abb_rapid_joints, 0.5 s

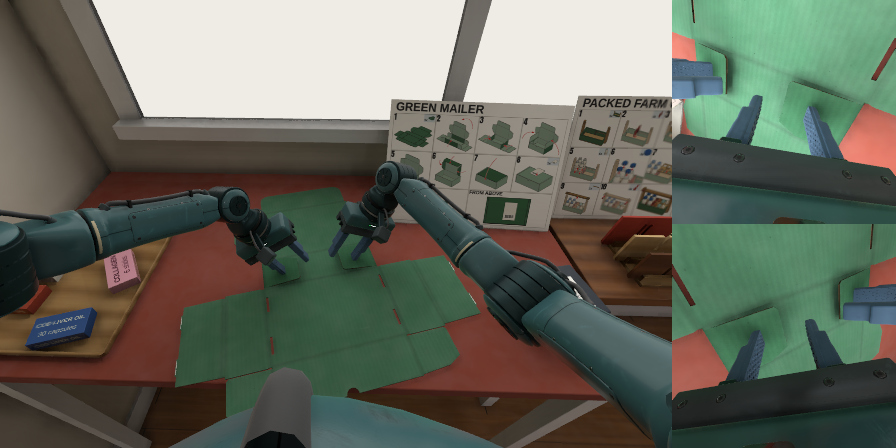R joints 49 12 -36 53 61 -86 13, 563 -93 36, -6 47 -88, -9 88 47, 50. L joints 75 19 -102 63 106 -48 41, 551 25 35, 5 -46 -89, -10 88 -46, 50. Torso joints 442. Base. Head -8 44. Camera 109 -11 573, 71 -10 -70, -14 -99 0
T_ROB_R: MoveAbsJ [48.5,12.0,-36.4,53.3,61.1,-85.5,13.0], vmax, fine, tool0;
T_ROB_R: g_MoveTo 49.7;
T_ROB_L: MoveAbsJ [74.6,18.5,-102.4,62.7,106.4,-47.9,41.1], vmax, fine, tool0;
T_ROB_L: g_MoveTo 50.4;
Set_torso [441.9];
Set_base [0.0,0.0,0.0];
Set_head [-7.8,44.3];

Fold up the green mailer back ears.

T_ROB_R: MoveAbsJ [53.8,16.1,-40.8,63.1,59.1,-94.7,22.6], vmax, fine, tool0;
T_ROB_R: g_MoveTo 49.6;
T_ROB_L: MoveAbsJ [85.8,20.2,-107.3,70.5,104.4,-56.6,51.4], vmax, fine, tool0;
Set_torso [440.1];
